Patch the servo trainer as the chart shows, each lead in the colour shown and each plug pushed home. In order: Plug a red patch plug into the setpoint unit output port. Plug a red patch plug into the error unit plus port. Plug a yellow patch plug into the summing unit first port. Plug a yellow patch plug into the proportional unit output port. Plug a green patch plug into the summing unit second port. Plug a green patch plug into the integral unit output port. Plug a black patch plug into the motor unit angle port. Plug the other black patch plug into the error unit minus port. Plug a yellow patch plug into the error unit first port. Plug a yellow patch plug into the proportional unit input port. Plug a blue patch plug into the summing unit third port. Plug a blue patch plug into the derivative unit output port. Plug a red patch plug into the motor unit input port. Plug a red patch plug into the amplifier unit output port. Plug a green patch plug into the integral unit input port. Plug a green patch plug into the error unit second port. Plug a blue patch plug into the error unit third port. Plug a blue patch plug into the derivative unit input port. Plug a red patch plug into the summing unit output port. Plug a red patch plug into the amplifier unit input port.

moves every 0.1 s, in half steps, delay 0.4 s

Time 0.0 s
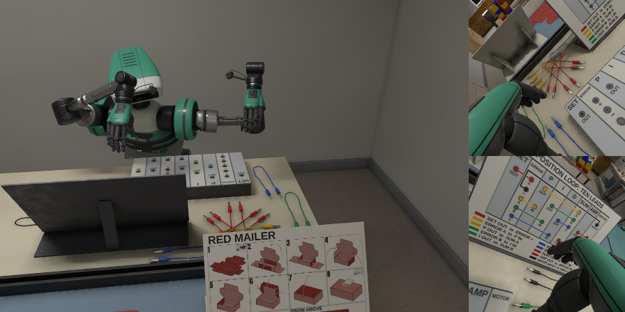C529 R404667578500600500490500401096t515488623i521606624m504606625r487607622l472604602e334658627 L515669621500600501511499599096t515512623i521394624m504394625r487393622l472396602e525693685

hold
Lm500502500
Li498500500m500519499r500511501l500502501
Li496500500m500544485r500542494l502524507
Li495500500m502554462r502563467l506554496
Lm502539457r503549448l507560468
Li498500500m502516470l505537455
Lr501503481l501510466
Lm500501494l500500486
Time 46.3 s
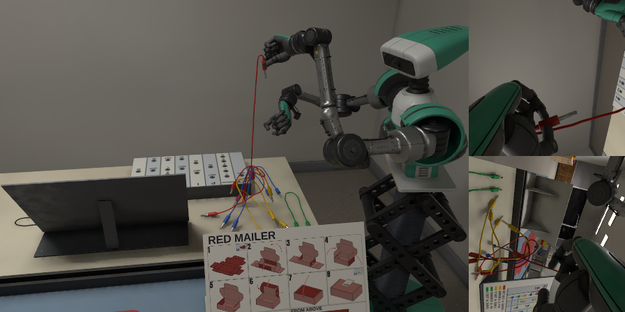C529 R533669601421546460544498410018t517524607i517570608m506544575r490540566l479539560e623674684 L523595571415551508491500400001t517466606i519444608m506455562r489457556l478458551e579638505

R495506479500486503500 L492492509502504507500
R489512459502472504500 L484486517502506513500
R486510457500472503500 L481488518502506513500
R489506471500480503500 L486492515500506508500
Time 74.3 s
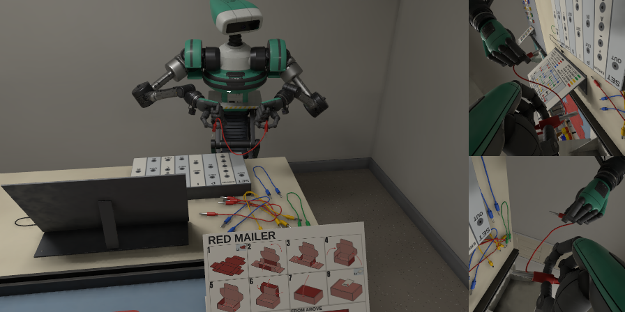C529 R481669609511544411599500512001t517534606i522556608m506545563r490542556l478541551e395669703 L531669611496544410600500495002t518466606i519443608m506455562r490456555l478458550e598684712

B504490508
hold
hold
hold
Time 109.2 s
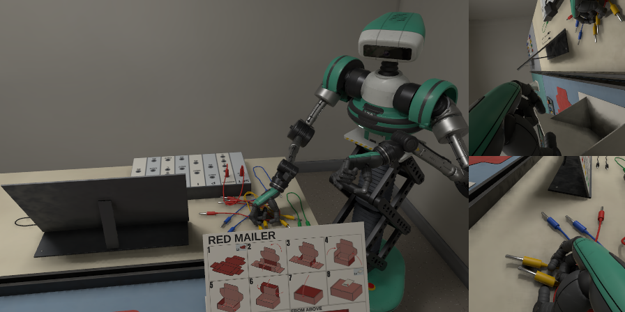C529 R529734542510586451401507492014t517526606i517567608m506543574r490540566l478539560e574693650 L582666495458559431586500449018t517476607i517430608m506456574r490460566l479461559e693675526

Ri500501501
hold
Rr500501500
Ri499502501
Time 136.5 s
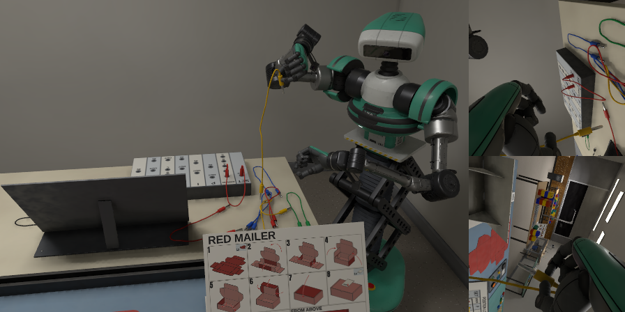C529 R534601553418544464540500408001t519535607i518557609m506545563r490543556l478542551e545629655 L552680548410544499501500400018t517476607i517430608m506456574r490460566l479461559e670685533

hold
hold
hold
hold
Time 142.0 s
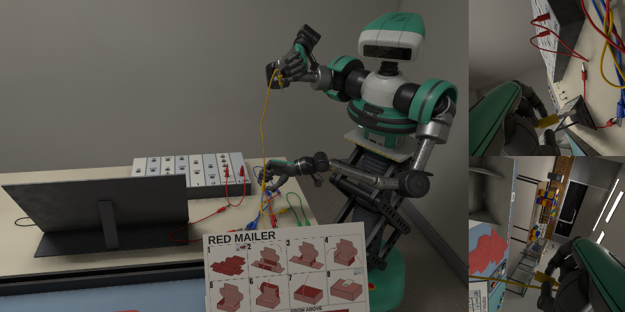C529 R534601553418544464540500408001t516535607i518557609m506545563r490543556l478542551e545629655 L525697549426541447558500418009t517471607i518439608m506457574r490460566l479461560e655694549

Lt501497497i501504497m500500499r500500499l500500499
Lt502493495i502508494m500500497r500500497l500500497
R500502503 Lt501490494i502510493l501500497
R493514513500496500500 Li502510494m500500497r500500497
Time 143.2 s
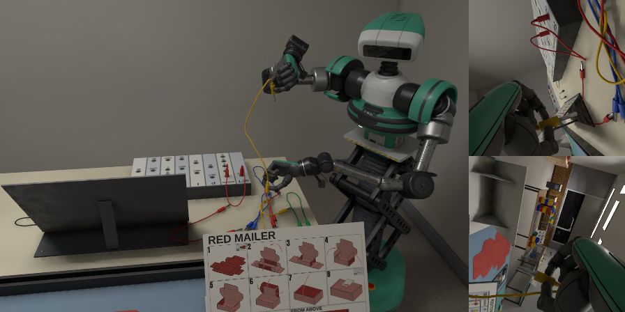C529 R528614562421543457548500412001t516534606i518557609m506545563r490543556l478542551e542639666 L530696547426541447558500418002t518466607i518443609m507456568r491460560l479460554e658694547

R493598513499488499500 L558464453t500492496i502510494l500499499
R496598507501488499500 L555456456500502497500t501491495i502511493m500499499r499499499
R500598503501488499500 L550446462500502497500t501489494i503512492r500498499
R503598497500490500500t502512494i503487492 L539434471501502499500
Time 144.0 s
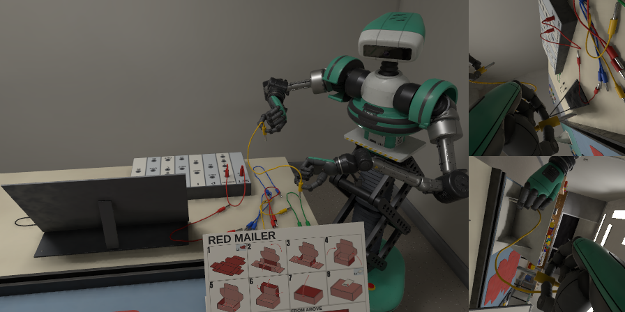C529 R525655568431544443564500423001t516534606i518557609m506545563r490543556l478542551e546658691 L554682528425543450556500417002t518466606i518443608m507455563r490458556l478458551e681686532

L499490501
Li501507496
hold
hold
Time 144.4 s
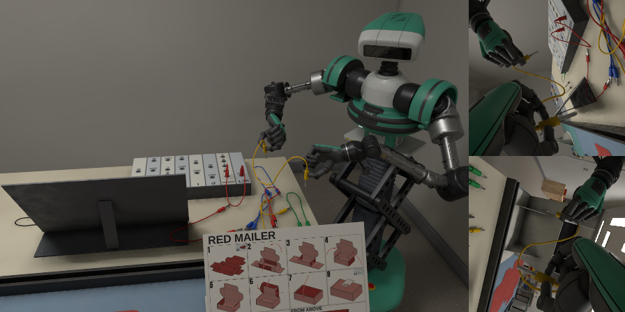C529 R526670567434544439568500427001t516534606i518557609m506545563r490543556l478542551e549663694 L557670528425544451554500416002t518466607i519443608m507455563r490457556l478458551e681681528

hold
hold
hold
B500496502
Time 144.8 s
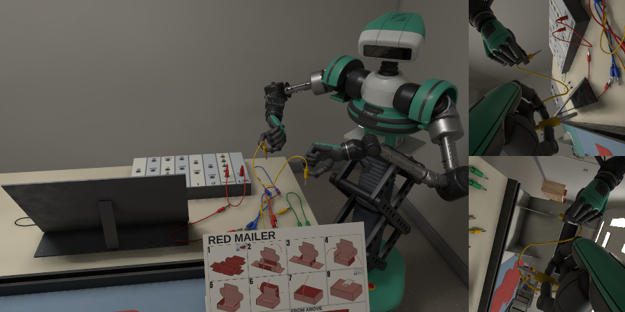C529 R526670567434544439568500427001t516534606i518557609m506545563r490543556l478542551e549663694 L557670528425544451554500416002t518466607i519443608m507455563r490457556l478458551e680680528

B499486508
B499473516
B498465520
B498465520
B499474515
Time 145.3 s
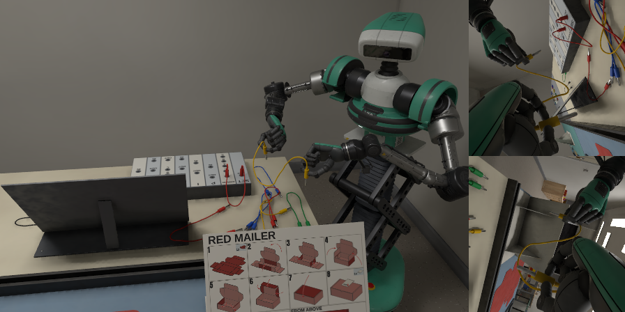C529 R526670567434544439568500427001t516534606i518557609m506545563r490543556l478542551e548663694 L557670527425544451555500416002t518466607i519443608m507455563r490457556l478458551e680680529

B500487508
hold
B500500501
B499498501
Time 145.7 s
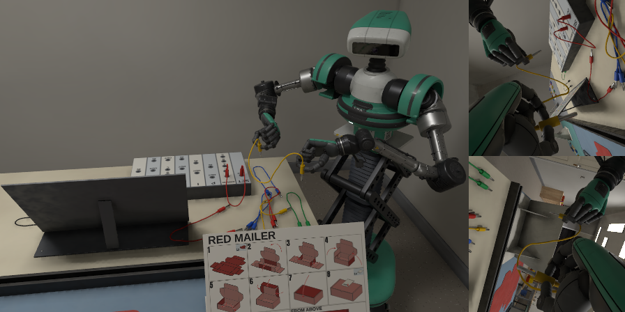C529 R521670573438544435572499431001t516534606i518557609m506545563r490543556l478542551e538663699 L554670535428544447559499419002t518466607i519443608m507455563r490457556l478458551e678680541

B499496501
B500495502
Rt503512494 B500495503
B500495504
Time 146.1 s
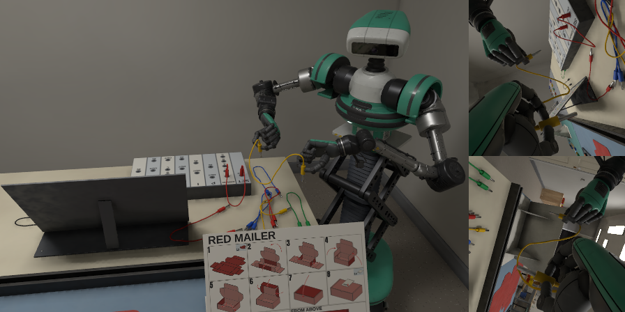C529 R522670571438544435573500431001t516534606i518557609m506545563r490543556l478542551e535663700 L555670533428544446560500420002t518466607i519443608m507455563r490457556l478458551e678680543

R503500497 B500494504
L501498501 B499493504
B499492504
B499491505
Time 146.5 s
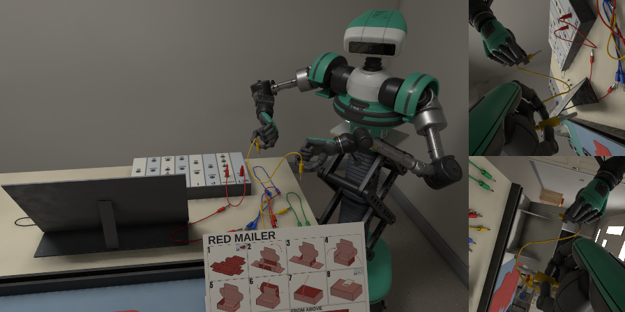C529 R520670573439544434573500432001t517534606i518557609m506545563r490543556l478542551e534663701 L554670536429544445561500420002t518466607i519443608m507455563r490457556l478458551e677680545

B500490506
B500490506
B499490506
B499490506
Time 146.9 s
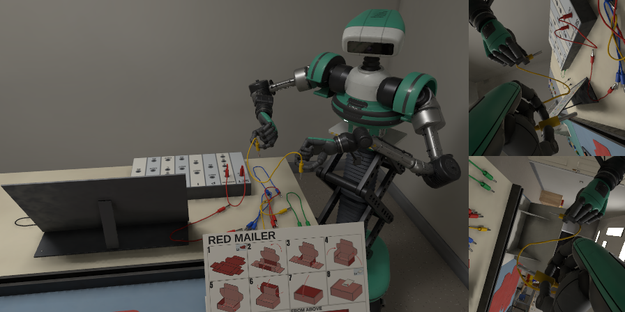C529 R520670574440544433574500433001t518534607i518556609m506545563r490543556l478542551e531663702 L554670537429544444562500421002t518466607i519443608m507455563r490457556l478458551e677680549

B499489506
B499489506
B499489506
B500489506
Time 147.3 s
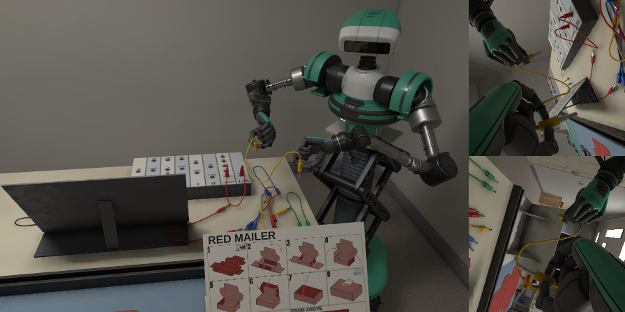C529 R518670574441544432575500434001t518534606i518556609m506545563r490543556l478542551e528663703 L553670538430544443563500422002t518466607i519443608m507455563r490457556l478458551e676680552

B500489507
B499489507
B499489506
B499490506
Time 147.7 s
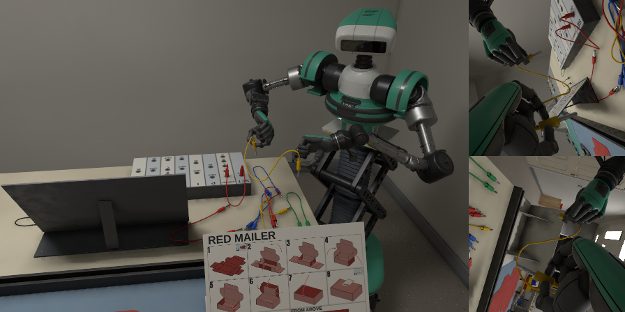C529 R517670576442544431577500436001t518534606i518556609m506545563r490543556l478542551e523663705 L552670541431544442565500424002t518466607i519443608m507455563r490457556l478458551e675680557

B500491506
B500491505
B500491505
B499492505
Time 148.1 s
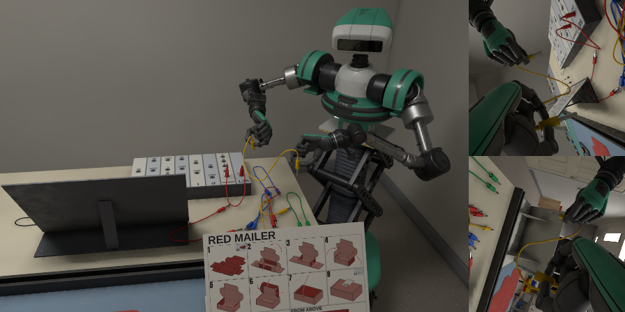C529 R516670577443544430578500437001t518534606i518556609m506545563r490543556l478542551e520663706 L552670542432544441566500425002t518466607i519443608m507455563r490457556l478458551e674680560

B499493504
B499493503
B500494503
B500495503
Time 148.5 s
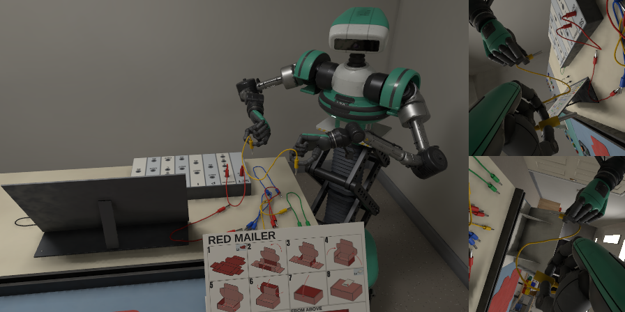C529 R514670578445544429579500438001t518534606i518556609m506545563r490543556l478542551e517663707 L551670544433544440567500426002t518466607i519443608m507455563r490457556l478458551e673680564

B500496503
B500497502
B500498501
hold
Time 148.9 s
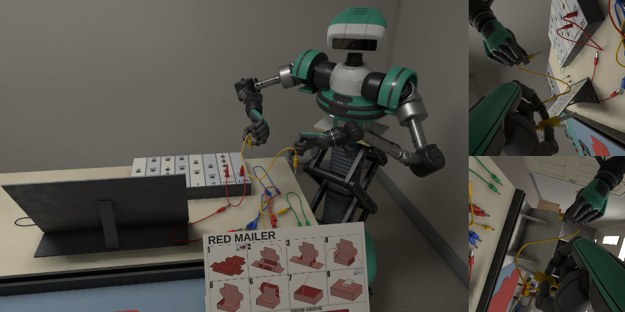C529 R514670579445544429579500439001t518534606i518556609m506545563r490543556l478542551e515663708 L550670545434544439568500426002t518466607i519443608m507455563r490457556l478458551e672680566

hold
hold
hold
hold
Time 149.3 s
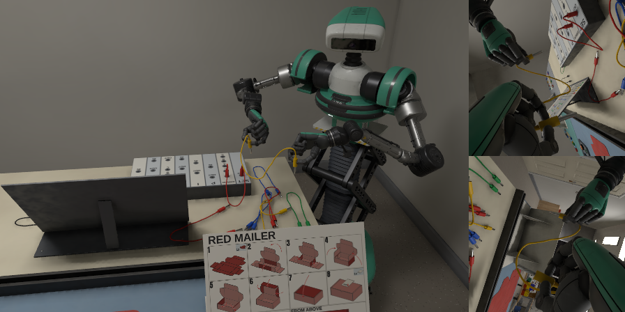C529 R513670579446544428580500440001t518534606i518556609m506545563r490543556l478542551e514663708 L550670545434544439568500427002t518466607i519443608m507455563r490457556l478458551e672680567

Lt499497499
hold
hold
hold
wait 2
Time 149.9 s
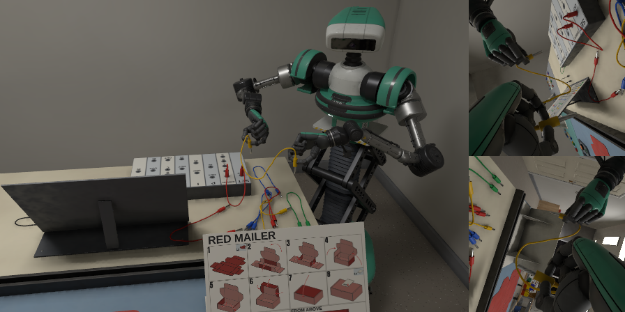C529 R513670579446544428580500439001t518534606i518556609m506545563r490543556l478542551e514663708 L550670545434544439568500427002t517467607i519443608m507455563r490457556l478458551e672680567

hold
hold
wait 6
B496498502
B487493506
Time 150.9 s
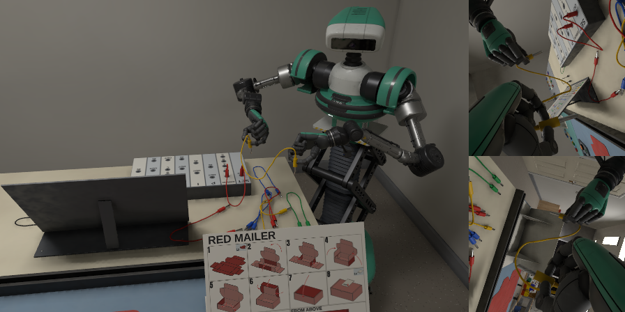C529 R513670579446544428580500439001t518534607i518556609m506545563r490543556l478542551e514663708 L550670545434544439568500427003t517467607i519444608m507455563r490457556l478458551e672680567

B477488511
B469483515
B461479519
B455475522
B451473524
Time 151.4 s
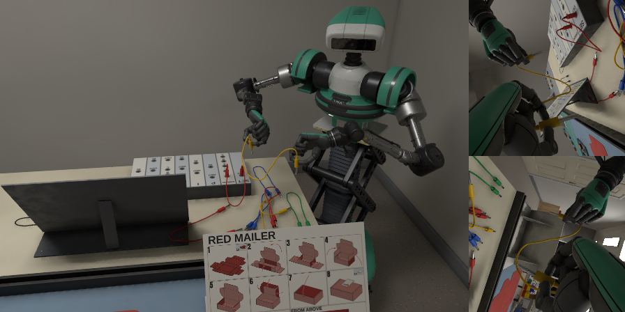C529 R516671581447544428581500441001t518534607i518556609m506545563r490543556l478542551e514663712 L553671548435544438569500428003t517467607i519444608m507455563r490457556l478458551e675680574

Lt501496498 B448471525
B447471526
B449472525
B453474523
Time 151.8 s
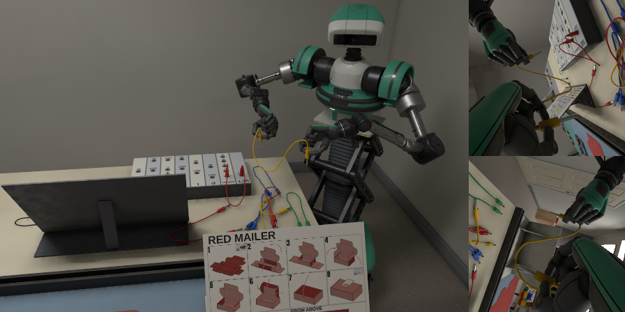C529 R525670594451544425584500445001t518534607i518556609m506545563r490543556l478542551e516663721 L564670563439544434573500432003t517467607i519444608m507455563r490457556l478458551e683680590

B458477520
B465481517
B473486513
B483491509
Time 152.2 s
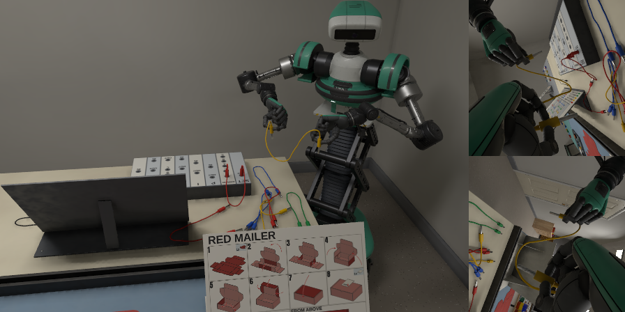C529 R537670611456544421587500452001t518534607i518556609m506545563r490543556l478542551e518663737 L578670583444544430578500437003t518467607i519444608m507455563r490457556l478458551e694680619

B492496504
B498496503
B498491505
B497483509
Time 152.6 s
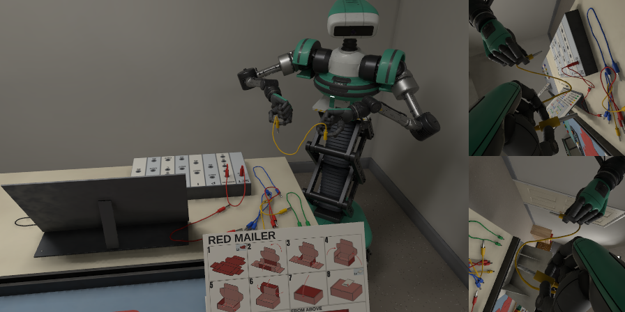C529 R543670622460544419590500456001t518534607i518556609m506545563r490543556l478542551e519663748 L586670596447544427581500441003t518467607i519444608m507455563r490457556l478458551e701680639

B495476512
B494470516
B493464520
B492459523
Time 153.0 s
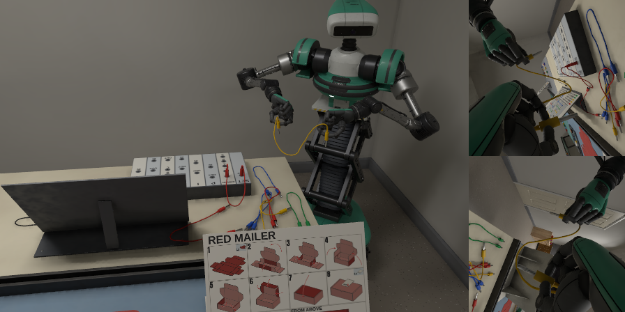C529 R544671622461544419590500457001t518534607i518556609m506545563r490543556l478542551e518663749 L586671597448544427582500442003t518467607i519444608m507455563r490457556l478458551e701680643

B491454525
B491450528
B490447530
B489445530
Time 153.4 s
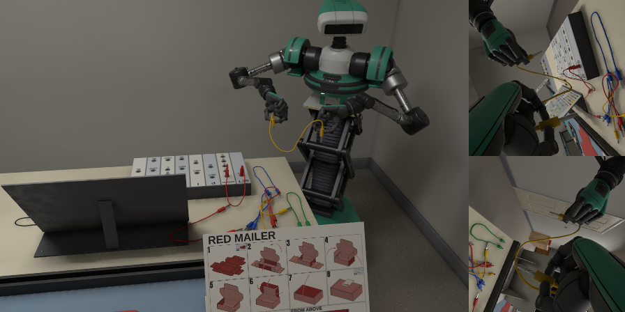C529 R539670627465544417592500462001t518534607i518556609m506545563r490543556l478542551e508663752 L583670604452544424584500446003t518467607i519444608m507455563r490457556l478458551e696680655

B489444530
B489444531
B489445531
B490446530
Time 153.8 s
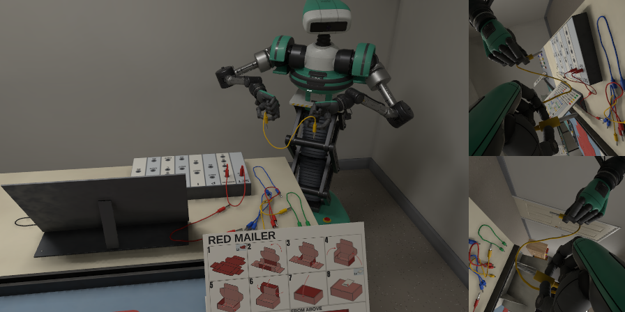C529 R532670634473544414595500469001t518534607i518556609m506545563r490543556l478542551e491663755 L577670615458544420589500454003t518467607i519444608m507455563r490457556l478458551e686680673

B491449528
B491452526
B491457523
B492462521
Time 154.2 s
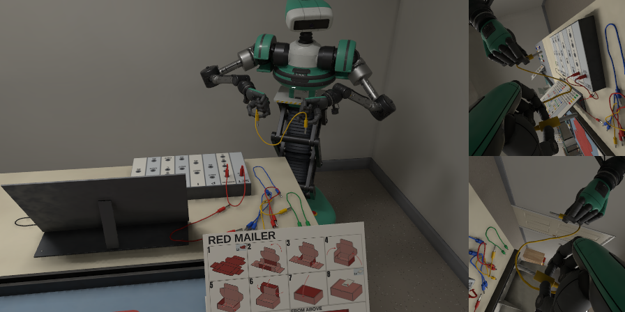C529 R523670640480544412598500478001t518534607i518556609m506545563r490543556l478542551e472663758 L571670625466544417592500462003t518467607i519444608m507455563r490457556l478458551e674680694

B493468518
B495474514
B496481510
B497488507
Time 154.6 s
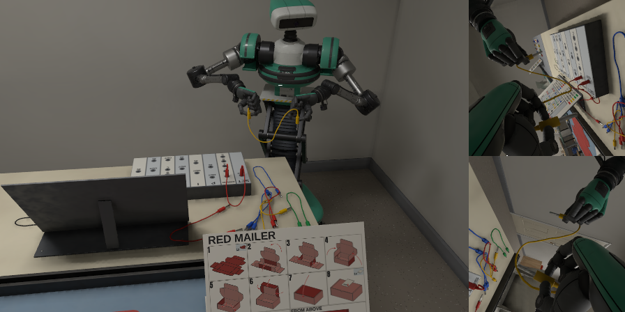C529 R514670646488544411599500486001t518534607i518556609m506545563r490543556l478542551e452663758 L563670634473544414595500470003t518467607i519444608m507455563r490457556l478458551e659680713

B499494503
B501495502
B504490504
B507482506
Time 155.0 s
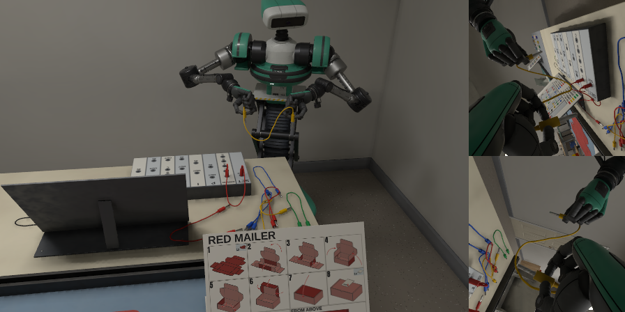C529 R511670647491544411599500489001t518534607i518556609m506545563r490543556l478542551e445663758 L560670638475544414596500473003t518467607i519444608m507455563r490457556l478458551e654680719

B509474509
B511467512
B514460514
B517454516
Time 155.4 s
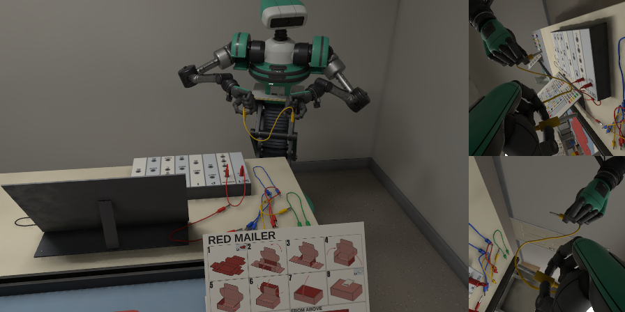C529 R511670646491544411600500490001t518534607i518556609m506545563r490543556l478542551e442663757 L559670637476544413596500474003t518467607i519444608m507455563r490457556l478458551e651680720

B519448519
B521443520
B522439521
B524436523
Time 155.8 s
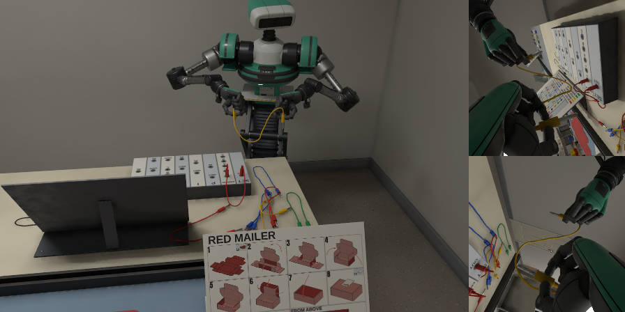C529 R499670642495544410600500494001t518534607i518556609m506545563r490543556l478542551e429663751 L548670635479544412597500477003t518467607i519444608m507455563r490457556l478458551e639680721

B525433524
B525432524
B525432524
B525432525
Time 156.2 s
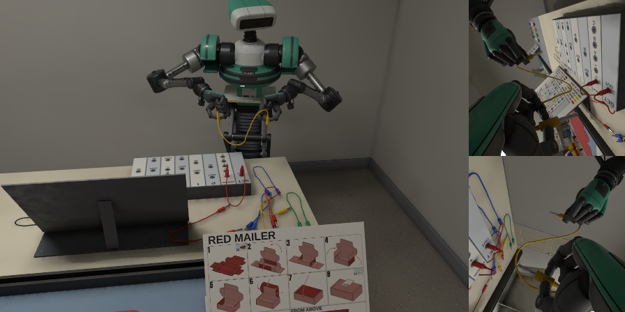C529 R482670634500544410600500500001t518534607i518556609m506545563r490543556l478542551e407663739 L531670630485544411599500483003t518467607i519444608m507455563r490457556l478458551e618680721

Rt500512494 B524433524
B523436523
B522440522
B521443520
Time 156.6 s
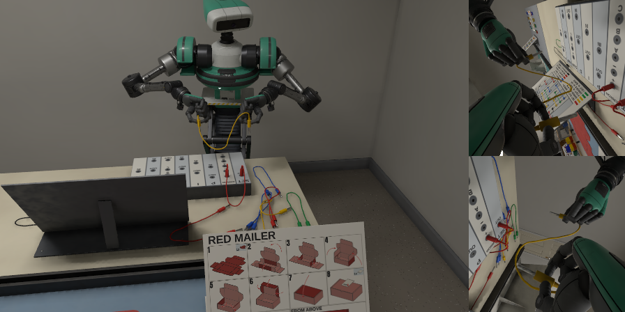C529 R463670623507544410600500507001t518534607i518556609m506545563r490543556l478542551e381663723 L512670623491544411600500490003t518467607i519444608m507455563r490457556l478458551e592680720

B519448518
B517453517
B514460515
B512466512
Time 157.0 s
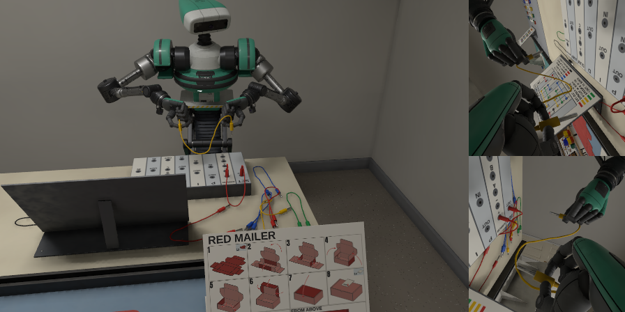C529 R446670612513544411599500514001t518534607i518556609m506545563r490543556l478542551e357663705 L495670615497544410600500497003t518467607i519444608m507455563r490457556l478458551e568680717

B509474509
B506481506
B504489504
hold
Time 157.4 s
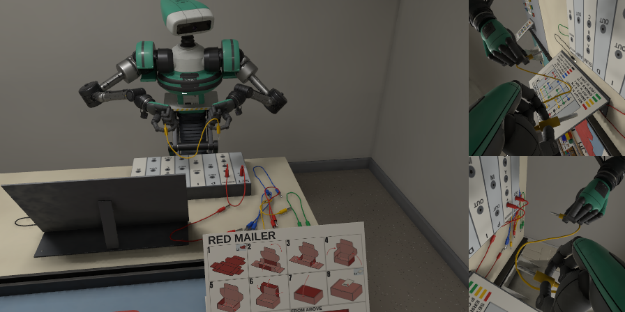C529 R434670603517544412598500519001t518534607i518556609m506545563r490543556l478542551e340663692 L483670608502544410600500502003t518467607i519444608m507455563r490457556l478458551e551680714

hold
hold
hold
hold
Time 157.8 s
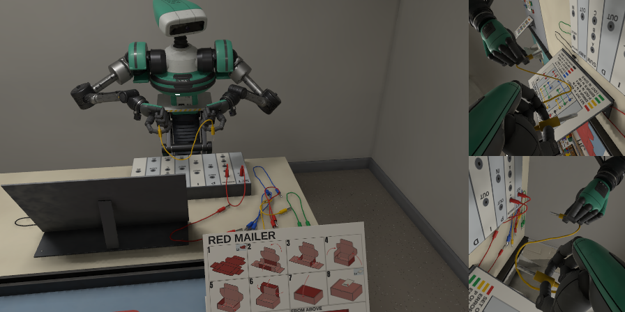C529 R430670600519544412598500520001t518534607i518556609m506545563r490543556l478542551e333663686 L479670606503544410600500503003t518467607i519444608m507455563r490457556l478458551e543680713

R504510493504498501500 L494514492500498500500
R511522486509496503500 L494532483499496501500
R516536480513496504500 L494556478500494503500
R519548477516494504500 L494570478500494503500
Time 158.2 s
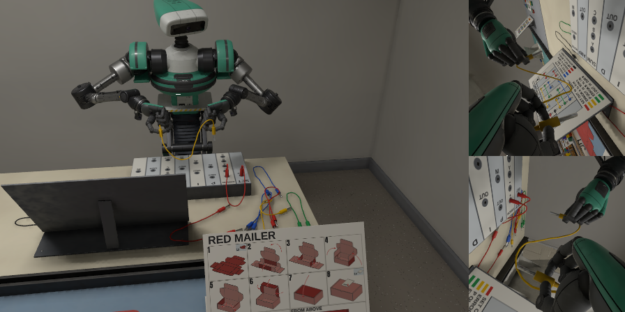C529 R430670600518544412598500520001t518534607i518556609m506545563r490543556l478542551e333663685 L480670606503544410600500503003t518467607i519444608m507455563r490457556l478458551e543680713

R516554477518494504500 L494580480499494501500
R512560481518494504500 L495582487499494501500
R508560488516494504500 L496582493499494501500t500495497i501508495
R507560493514494505500 L497580497499496501500
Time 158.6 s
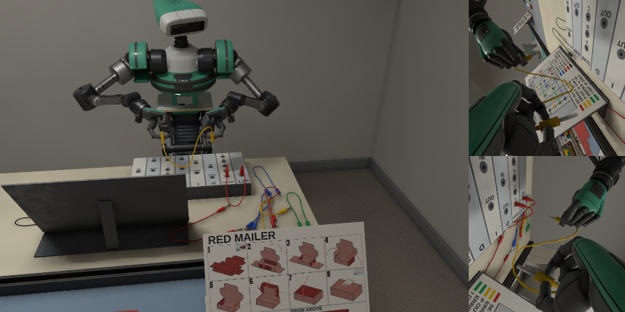C529 R433676597520550416597500523001t518534607i518556609m506545563r490543555l478542551e336664683 L479679603505544410600501507003t518467607i519444608m507455563r490457556l478458551e541683713

R504550496513496504500 L499566499499496501500
R501536499509498503500 L500548500t500496498i501507496
R500518500 L500524500
hold
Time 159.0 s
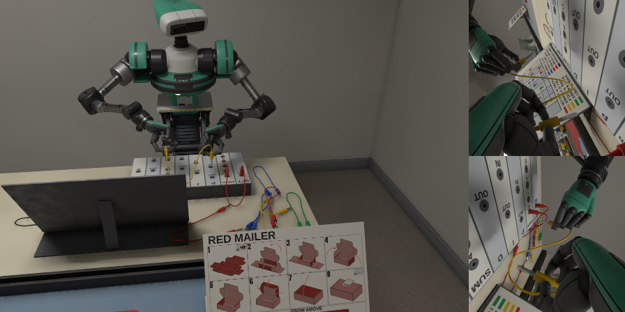C529 R435690594522561424596500527001t518534607i518556609m506545563r490543556l478542551e342667679 L478696600508543410599502511002t518467607i518444608m507455563r490457556l478458551e537689716

hold
hold
L500500500
L500504500
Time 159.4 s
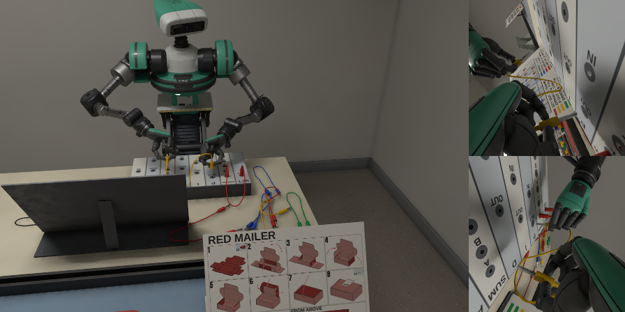C529 R436696594522565428596500529001t518534607i518556609m506545563r490543556l478542551e345669678 L478705600509543410599503512002t518467607i518444608m507455563r490457556l478458551e535691718

L501510501503500500500
L501512501
L500512500
L500512500
L500512500
L500510500
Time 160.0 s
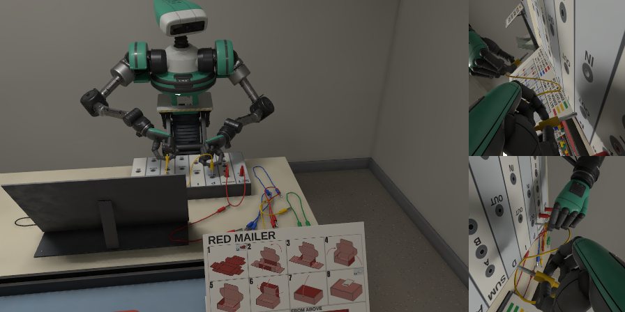C529 R436696594522565428596500529001t518534607i518556609m506545563r490543555l478542551e345669678 L478706600509544411599503512002t518467607i518444608m507455563r490457556l478458551e535691718

hold
hold
hold
hold
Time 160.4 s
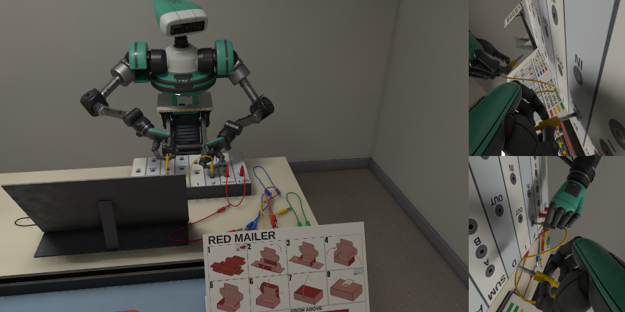C529 R436696594522565428596500529001t518534607i518556609m506545563r490543556l478542551e345669678 L478708600509544411599503512002t518467607i518444608m507455563r490457556l478458551e535692718

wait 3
L499502501514500502500t500494497i502509495e494502492
L499504501524500504500t500493497i502509494
L499508499524500504500t500492496i502510493
L500510500517500502500t500493496i502509494
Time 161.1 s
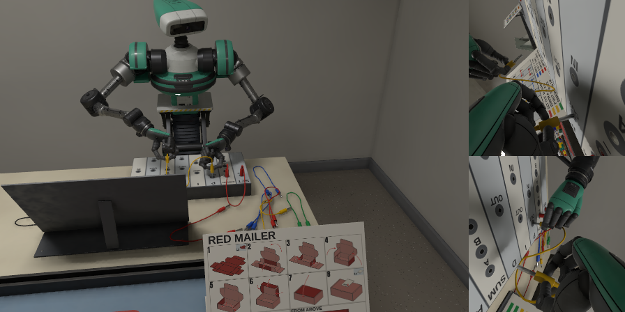C529 R436696594522565428596500529001t518534607i518556609m506545563r490543556l478542551e345669678 L478709600509544411599503512002t518467607i518444608m507455563r490457556l478458551e535692718

L499514501
L500518503t502490495i502511495
L501522501t502489494i502512493
L500522500t503487493i503514492
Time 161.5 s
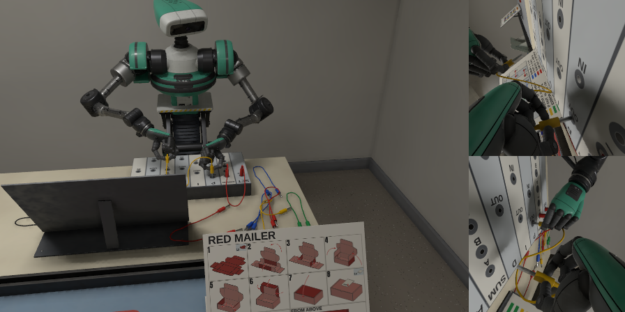C529 R436696594522565428596500529001t518534607i518556609m506545563r490543555l478542551e345669678 L478711600508556418599504512003t517467607i518443608m507455563r490457556l478458551e534691715

L499522501t503485492i504516490
L499524501t503483491i504517489
L499528501t504482489i504519487
L499530501
